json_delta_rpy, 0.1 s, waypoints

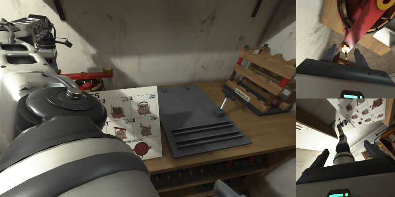R 169 60 273, -25 96 11, -50 -3 -86, 110. L 4 795 247, -15 2 -99, -13 -99 0, 56. Base. Head 57 38. Camera 87 73 522, 43 66 -61, 84 -54 0

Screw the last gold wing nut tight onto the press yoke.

{"right": {"position": {"x": -0.5, "y": -0.1, "z": 0.1}, "rotation": {"roll": -0.1, "pitch": -0.3, "yaw": 0.2}}, "left": {"position": {"x": 0.8, "y": -0.8, "z": -0.3}, "grip": 0.14}, "head": {"pan": -0.7, "tilt": -0.2}}
